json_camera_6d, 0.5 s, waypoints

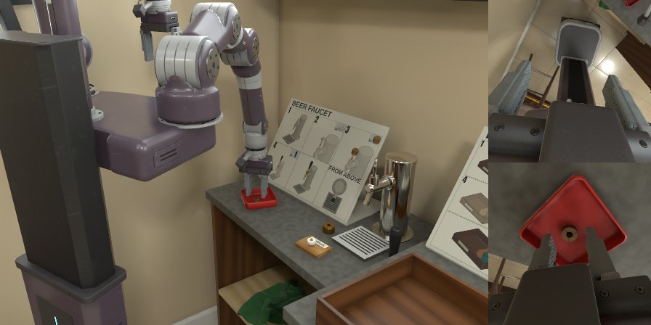R 38 94 1417, 2 92 39, 94 11 -32, 40. L -225 -290 1244, 2 92 39, 83 20 -51, 94. Base. Camera 674, -2 -92 -39
{"right": {"position": [0.038, 0.094, 1.417], "rotation": [0.335, -0.372, 0.866, 0.942, 0.110, -0.317], "gripper": 0.040}, "left": {"position": [-0.225, -0.290, 1.244], "rotation": [0.551, -0.338, 0.763, 0.834, 0.198, -0.515], "gripper": 0.094}, "base": [0.000, 0.000, 0.000]}

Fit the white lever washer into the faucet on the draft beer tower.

{"right": {"position": [0.061, 0.079, 1.361], "rotation": [0.454, -0.353, 0.818, 0.891, 0.152, -0.428], "gripper": 0.040}, "left": {"position": [-0.225, -0.290, 1.244], "rotation": [0.551, -0.339, 0.763, 0.834, 0.199, -0.515], "gripper": 0.094}, "base": [0.000, 0.000, 0.000]}
